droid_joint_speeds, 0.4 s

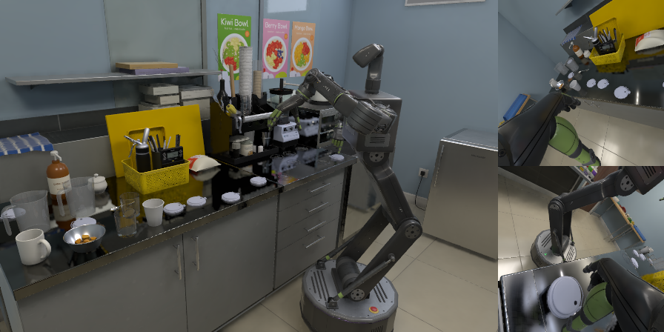R joints 106 132 -122 69 112 -95 -148, -11 -607 54, 10 -2 -99, 13 99 0, 72, tips 15 -13 123, 15 105 124, 6 43 74, -10 40 66, -22 39 59. L joints 109 62 -78 124 81 -91 61, 425 226 391, 0 0 -100, -100 0 0, 96, tips 15 12 123, 21 -106 124, 4 -106 125, -13 -107 122, -28 -104 102. Torso joints 472. Base. Camera 553 1593 707, 1 -94 -33, -100 -2 2

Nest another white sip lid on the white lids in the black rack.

[0.05, -0.01, -0.07, -0.04, -0.01, 0.03, -0.02, 0.25, 0.000, 0.000, 0.000, 0.000, 0.000, 0.000, 0.000, 0.000, 0.000, 0.000, 0.000, 0.000, 0.000, 0.000, 0.000, 0.00, 0.00, 0.00, 0.00, 0.00, 0.00, 0.00, 0.00, 0.000, 0.000, 0.000, 0.000, 0.000, 0.000, 0.000, 0.000, 0.000, 0.000, 0.000, 0.000, 0.000, 0.000, 0.000, 0.000, 0.000, 0.000, 0.000]
